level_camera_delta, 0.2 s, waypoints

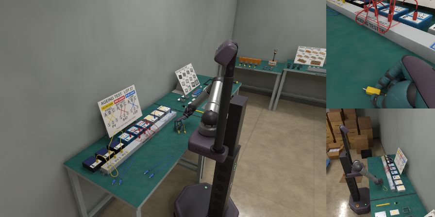R 139 1025 1519, -3 79 -61, -100 -1 4, 1, tips 16 35 125, 16 59 127, 6 43 75, -10 41 67, -21 39 60. Base. Camera 1040, 0 47 88, 100 0 0

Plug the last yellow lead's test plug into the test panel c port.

R503501498500500499499t500509497i502487496m500500498r500500498l500500499 B500500500
